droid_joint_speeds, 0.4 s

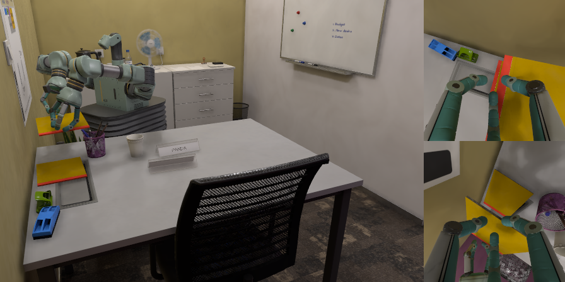R joints 113 -10 -86 66 113 -87 -43, 559 220 227, 45 34 -83, -80 55 -21, 30, tips 0 -23 146, 20 12 147, -20 11 147. L joints 122 48 -109 65 -102 87 -83, 661 410 224, 50 -9 -86, 23 -95 23, 30, tips 0 23 147, 20 -11 147, -19 -13 146. Torso joints 153. Base. Camera 1310 1571 625, -76 -54 -36, -58 81 0

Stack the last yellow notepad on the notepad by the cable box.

[-0.01, 0.00, 0.00, 0.00, 0.00, 0.00, -0.01, 0.89, 0.000, 0.000, 0.000, 0.000, 0.000, 0.000, 0.000, 0.000, 0.000, -0.01, -0.01, 0.00, -0.01, 0.00, 0.00, 0.00, 0.72, 0.000, 0.000, 0.000, 0.000, 0.000, 0.000, 0.000, 0.000, 0.000, 0.000, -0.001, 0.001, 0.002]
